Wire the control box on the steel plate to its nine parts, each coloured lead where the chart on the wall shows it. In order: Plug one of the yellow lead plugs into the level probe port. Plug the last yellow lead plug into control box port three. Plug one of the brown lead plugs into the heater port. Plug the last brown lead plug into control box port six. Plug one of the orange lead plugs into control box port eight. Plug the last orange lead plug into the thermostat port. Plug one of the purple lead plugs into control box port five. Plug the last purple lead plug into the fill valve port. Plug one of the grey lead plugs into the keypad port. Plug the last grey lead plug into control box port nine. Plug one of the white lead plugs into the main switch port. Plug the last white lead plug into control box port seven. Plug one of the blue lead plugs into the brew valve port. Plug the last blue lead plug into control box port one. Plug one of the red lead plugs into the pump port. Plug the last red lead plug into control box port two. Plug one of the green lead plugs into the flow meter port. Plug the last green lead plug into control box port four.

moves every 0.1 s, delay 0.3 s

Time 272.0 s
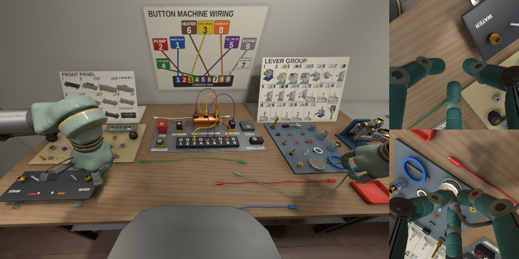C543 R631602309529592528404529506010t500486647i511506648m489506647e646560231 L425601306470596500404470500025t500520647i517490647m482490647e374543287 E500542

hold
Re499513504
Re498514506
hold
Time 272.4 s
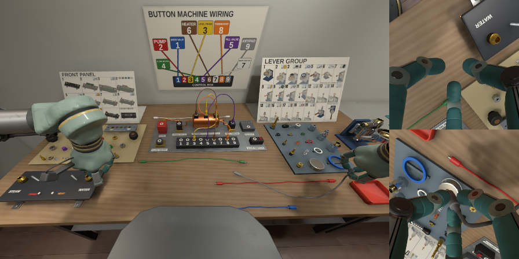C543 R632602309529591528404529506010t500486647i511506648m489506647e646563232 L425601306470596500404470500025t500520647i517490647m482490647e374543287 E500542

Re498515505
Re498514505
hold
hold
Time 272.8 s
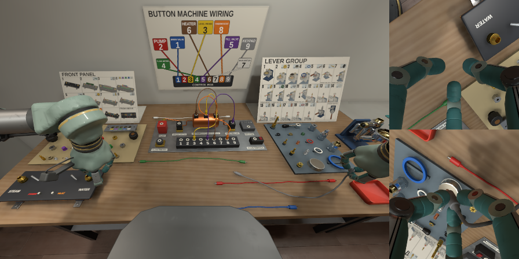C543 R631602309529591528404529506010t500486647i511506648m489506647e646568233 L425601306470596500404470500025t500520647i517490647m482490647e374543287 E500542

hold
hold
R496499513504501505500e501495504
R492499528508501511500e500494511
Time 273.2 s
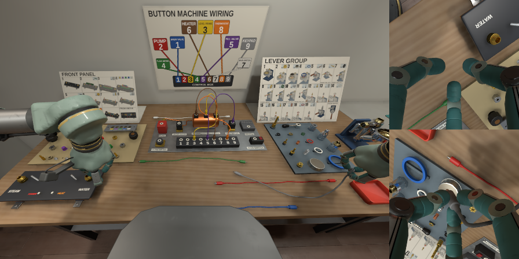C543 R631602309529592528404529506010t500486647i511506648m489506647e645571234 L425600306470596500404470500025t500520647i517490647m482490647e374542287 E500542

R488498541511502515500
R487498545513502517500
R487498546513502518500
R487499544513501517500
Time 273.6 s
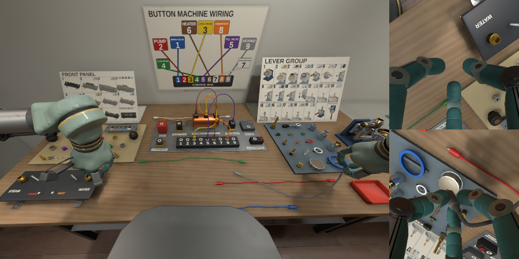C543 R630602315524592532403522508010t500486647i511506648m489506647e645570235 L425600306470596500404470500025t500520647i517490647m482490647e374542287 E500542

R490499532509501513500
R494498518506500507500
R497498505
hold
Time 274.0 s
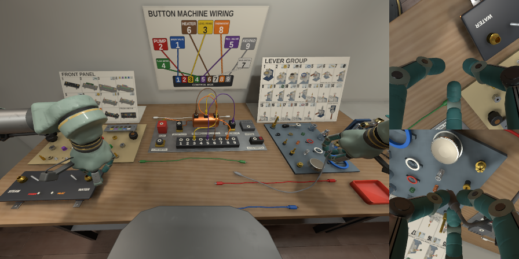C543 R626602330507590544401502512010t500486647i511506648m489506647e644572241 L425600306470596500404470500025t500520647i517490647m482490647e374542287 E500542

hold
hold
hold
hold
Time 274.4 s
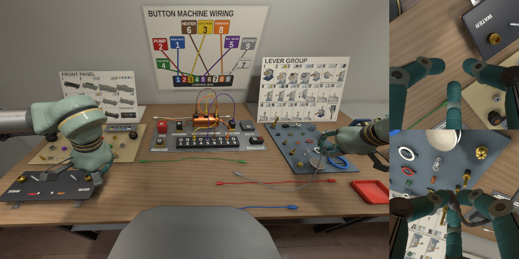C543 R625602333504588547401498512010t500486647i511506648m489506647e643575243 L425600306470596500404470500025t500520647i517490647m482490647e374542287 E500542

R500499499
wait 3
R499499498
R498499498 B500499500
R496499498 B500497500
R495499498 B500495500
R494499498 B500494501
R492499498 B500493501
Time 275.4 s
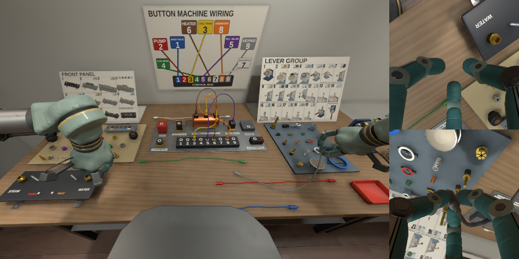C543 R625602333504588547401498512010t500486647i511506648m489506647e643576243 L425601306471596500404471500025t500520647i517490647m482490647e374542287 E500542

R490498498 B500491501
R488498498 B500490501
R488499497 B500489501
R486499497500501500500 B500488501
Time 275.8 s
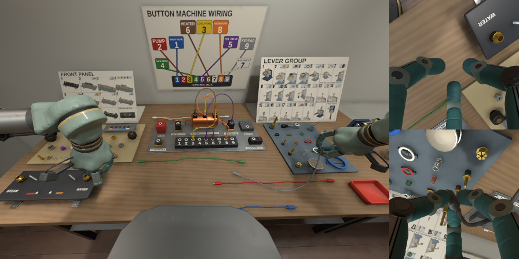C543 R623602333504588547401498512010t500486647i511506648m489506647e643576244 L425600306470596500404470500025t500520647i517490647m482490647e374542287 E500542

R485498497 B500486501
R484499497 B500485501
R483499497 B501484501
R482499497 B501484501
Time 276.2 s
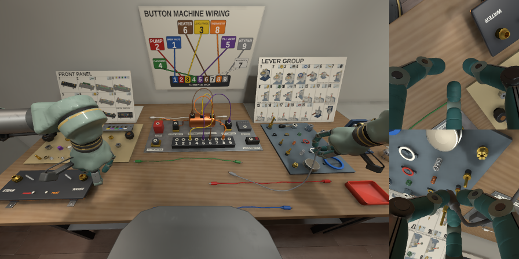C543 R619602332504588547401498512010t500486647i511506648m489506647e643576245 L425601306471596500404471500025t500520647i517490647m482490647e374542287 E500542

R481498497 B500483502
R480499497 B500483502
R479498496 B500482502
R479499497 B500482501
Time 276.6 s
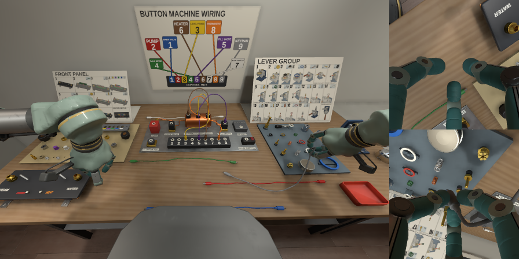C543 R614602332504588547401498513010t500486647i511506648m489506647e643576247 L425600306470596500404470500025t500520647i517490647m482490647e374542287 E500542

R479499498 B500482501
R479499497500501501500 B500482501
R478498497 B500482502
R479498497 B500482502
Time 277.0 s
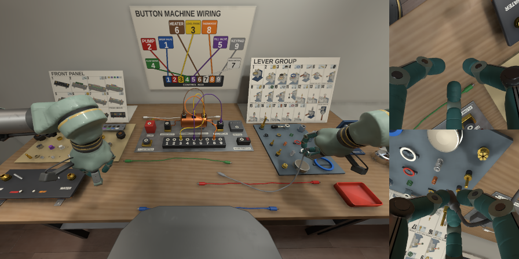C543 R607602331504588547401498513010t500486647i511506648m489506647e642577251 L425601306471596500404471500025t500520647i517490647m482490647e374542287 E500542

R479498497 B501483501
R480499498 B500483501
R480499498 B500484501
R482499498 B500484502
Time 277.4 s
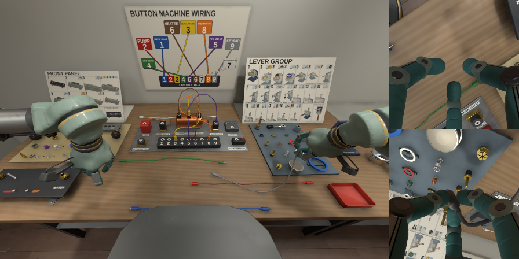C543 R600602331504588547401497514010t500486647i511506648m489506647e640579255 L425600306470596500404470500025t500520647i517490647m482490647e374542287 E500542

R483498497 B501485501
R484498498500501500500 B500486501
R485499498 B500487501
R485498498 B500489501
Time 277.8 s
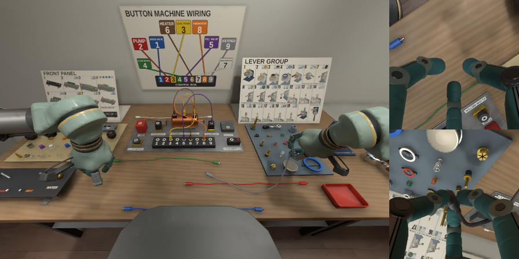C543 R594602330504588547401497514010t500486647i511506648m489506647e638580260 L425600306470596500404470500025t500520647i517490647m482490647e374542287 E500542

R487498497 B500490501
R489498498 B500491501
R490499498 B500492501
R492499499 B500494500
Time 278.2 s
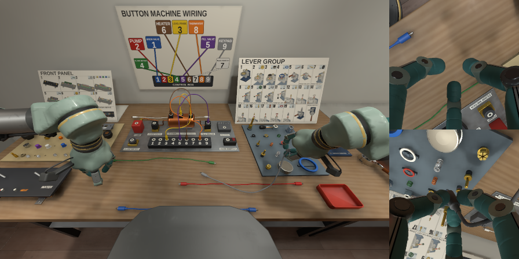C543 R589602330504588547401497514010t500486647i511506648m489506647e636581264 L425600306470596500404470500025t500520647i517490647m482490647e374542287 E500542

R494499499 B500496500
R495498499 B500497500
hold
hold
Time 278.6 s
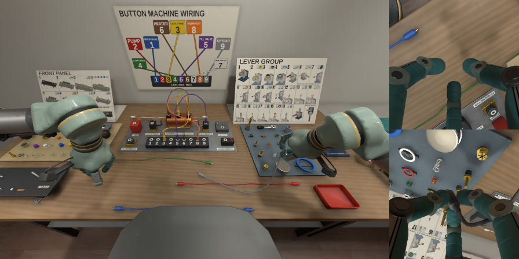C543 R586602330504588546401497514010t500486647i511506648m489506647e635581267 L425600306470596500404470500025t500520647i517490647m482490647e374542287 E500542

hold
R498499498497499498500 L520502504500504500500
R498499497493499496500 L542505510500508500500
R497498496491499495500 L561508515500511500500
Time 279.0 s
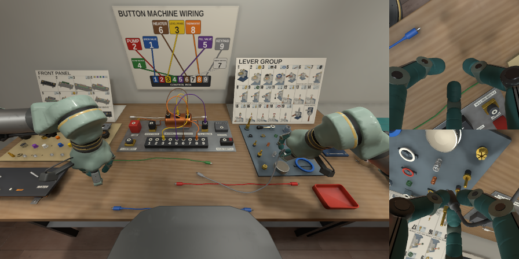C543 R585602330504588547401497514010t500486647i511506648m489506647e635581268 L425600306470596500404470500025t500520647i517490647m482490647e374542287 E500542

R498499496490499494500 L567509517500512500500
R497498496490498494500 L567509517500512499500
R497498495489498494500e496479518 L566509516500512499500
R496497494489498494500e495479518 L565509515500512499500
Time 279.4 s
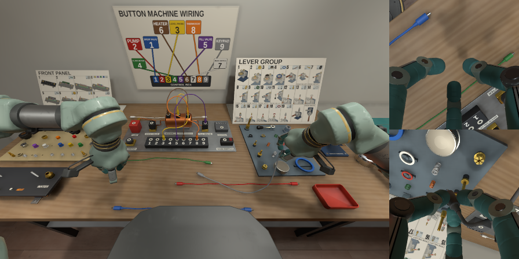C543 R584602329508591540401502513010t500486647i511506648m489506647e634579271 L437602309470595502405470508025t500520647i517490647m482490647e383543297 E500542

R496498495489499494500e494479518 L566509516501512499500
R496498495490499494500e492481518 L566509516501512499500
R496498496490499494500e491482518 L566509517501512499500
R496498495490498494500e491483517 L565509516500512499500
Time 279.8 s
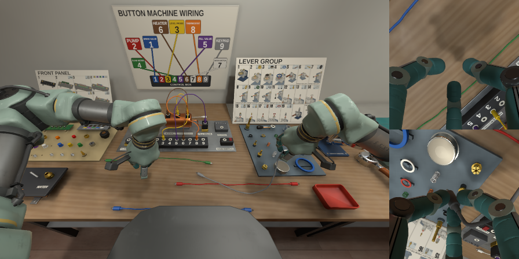C543 R583602327513595529401510511010t500486647i511506648m489506647e633572277 L459605315471596506407470521025t500520647i517490647m482490647e404545312 E500542

R496498495489498494500e492483516 L565509516500513500500
R495498495489498495500e492483515 L565509516500513499500
R495498495489498495500e491483515 L565510515501512499500
R496498495490499494500e489484516 L563516511501511499500
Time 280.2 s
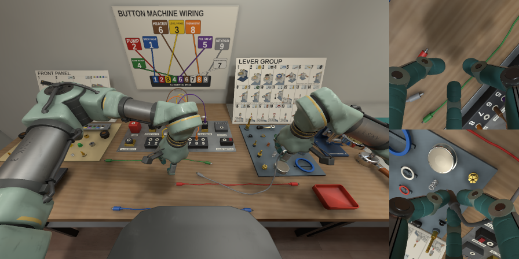C543 R583602326519596518402518507010t500486647i511506648m489506647e630566282 L481609320472596510410471533025t500520647i517490647m482490647e425547320 E500542

R496499495490499494500e488484516 L557523505501509499500
R496498496492499495500e490486513 L544527498
R497498497493499496500e492489510 L529525494
L515517494
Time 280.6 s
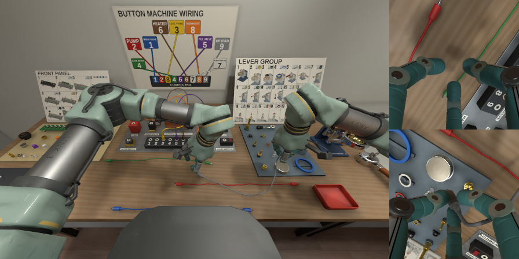C543 R581602324525597507403525503010t500486647i511506648m489506647e627560287 L502613325474596513416471545025t500520647i517490647m482490647e445548323 E500542

hold
hold
hold
hold
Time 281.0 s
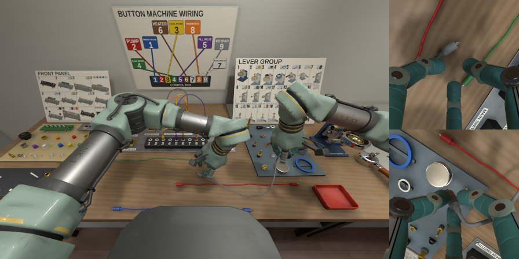C543 R581603323529596500404529500010t500486647i511506648m489506647e625557290 L512622324475596515417471548025t500520647i517490647m482490647e457555323 E500542

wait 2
L498499499
hold
L498499499
hold
L498498499
hold
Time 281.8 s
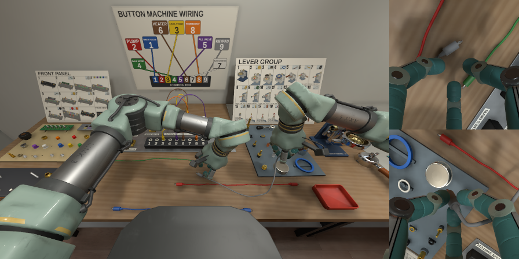C543 R581603323529596500404529500010t500486647i511506648m489506647e625557290 L512622324475596515417471548025t500520647i517490647m482490647e457556323 E500542

hold
L498507498500499500500
L496515496
L495523495500497501500
L494524495
L496522496500498500500
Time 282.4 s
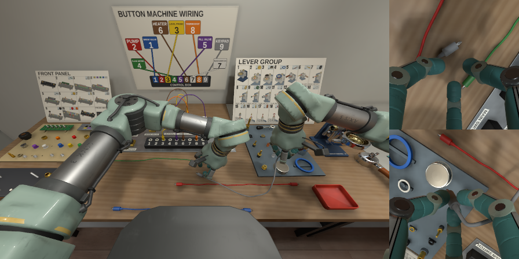C543 R581603323529596500404529500010t500486647i511506648m489506647e625557290 L511623324475596514417471547025t500520647i517490647m482490647e457557323 E500542

L497518497
L498513498
L498510499
L497506500
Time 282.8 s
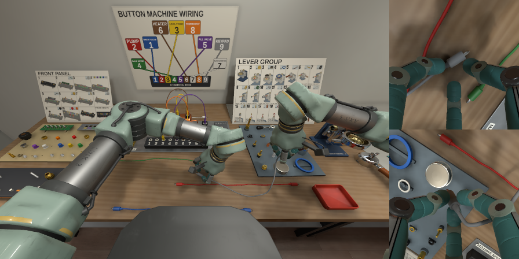C543 R581603323529596500404529500010t500486647i511506648m489506647e625557290 L510630323474596514416470545025t500520647i517490647m482490647e457561323 E500542

L495503501
L492503502
L491503503
hold
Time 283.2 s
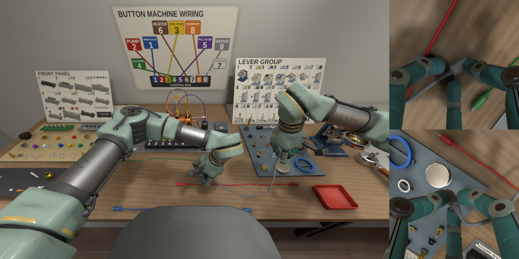C543 R581603323529596500404529500010t500486647i511506648m489506647e625557291 L510634323474596514416471545025t500520647i517490647m482490647e457564323 E500542

L495501501i497503500m504502500
L496501500i496503500
Li496503500m504503500
Li496502500m504503500
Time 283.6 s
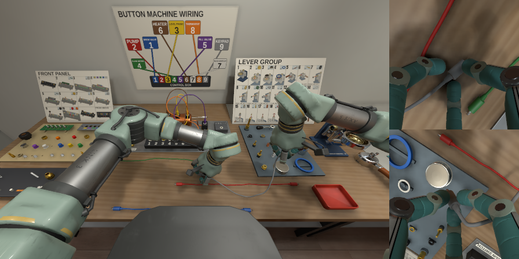C543 R581603323529596500404529500010t500486647i511506648m489506647e625557291 L508634324474596514416471545023t500519646i517490647m482490647e455564323 E500542

Lt500498499i497502498m503502498
Lt500495498i494503496m506503496
hold
Li495503497
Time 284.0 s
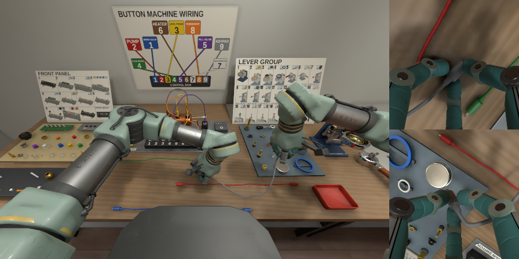C543 R581603323529596500404529500010t500486647i511506648m489506647e625557291 L508634324474596514416471545017t500519646i513493647m487492647e454564323 E500542

L499500499t500495499i494504497m505503498
Lt500494498i493504496m506504497
Li492505496m507504497
L499497499t500493497i491506495m508505495
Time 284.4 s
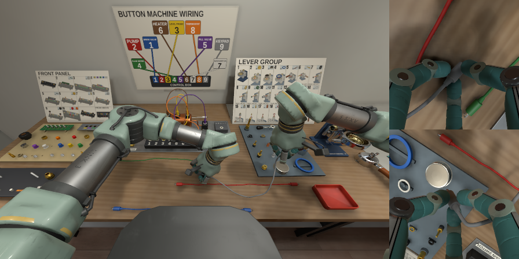C543 R581603323529596500404529500010t500486647i511506648m489506647e625557290 L507634324474596514416471545013t500517645i511493645m488493645e454564323 E500542

L499492498t500492497i490506495m509505495
L503484496t500491496i489506494m510506494
R497497499 L507475494t500491496i489506493m511506494
R487493499501500500500 L512460492i488506492m513506493
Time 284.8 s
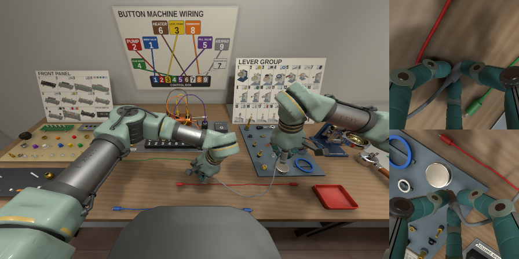C543 R581603323529596500404529500010t500486647i511506648m489506647e625557291 L507634325474596514416471545013t500517645i511494645m489493645e454564323 E500542

R475489498e485485517 L511447491500499500500e509479501
R465485498502500500500e478478523 L495442492501495500500i488506493e495462500
R461483499e475473524 L474446495501490500500m513505493
R460482499502500500500e474474523 L453453499502486500500
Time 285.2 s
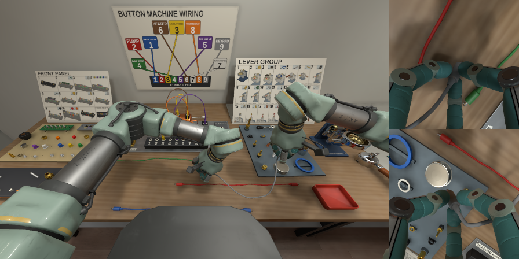C543 R580602323529596500404529500010t500486647i511506648m489506647e624556291 L509628323474596514416471545009t500514644i510495645m489495645e456560323 E500542

R461482499502500500500e472476522 L443460501502485499500i488505493
R462483499502500500500e472475520 L438465502502484499500
R462483498502500500500e471475519 L438466502502484500500
R462483498502500500500e469474518 L437467503502484500500
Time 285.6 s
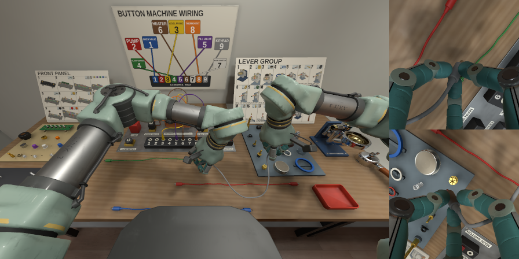C543 R569597323529596502404529501010t500486647i511506648m489506647e616548298 L504610322473596513412470538009t500514644i510495644m489495644e450547323 E500542

R462483498502500500500e466477518 L437467503502484500500
R462483499502501500500 L437467502502484500500
R463484499502501501500 L438468502502485500500
R468486499502500501500 L448472501502487500500
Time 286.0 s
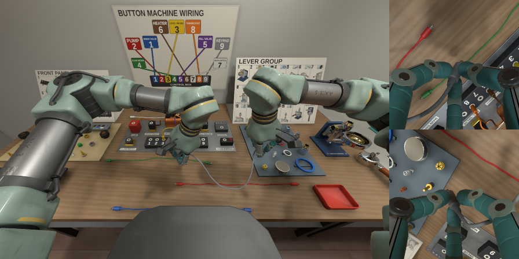C543 R557592323529595504404529501010t500486647i511506648m489506647e607540305 L485599323472595510407471521009t500514644i510495644m489495644e431540321 E500542

R476489498 L460478501502490500500
R486493498501500500500 L477486500
Lt500493496i487504493m513504493
R499498499
